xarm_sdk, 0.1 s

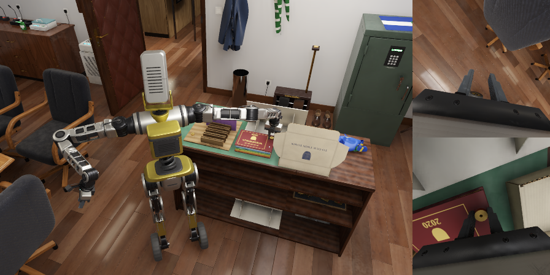R 99 -743 874, 0 0 -100, -65 -76 0, 27. L -210 485 971, 5 46 -89, 99 8 9, 33. Base. Camera -1320 79 2170, 75 -19 -63, -26 -97 -2
right.set_servo_cartesian([99.1, -742.6, 874.0, 180.0, 0.0, -40.9])
right.set_gripper_position(211)
left.set_servo_cartesian([-209.7, 484.9, 970.6, 174.0, -27.1, 97.2])
left.set_gripper_position(259)
base.move(0.0, 0.0, 0.0)

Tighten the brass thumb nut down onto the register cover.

right.set_servo_cartesian([99.1, -742.7, 873.9, 180.0, 0.0, -40.8])
right.set_gripper_position(314)
base.move(-0.1, 0.0, 0.0)
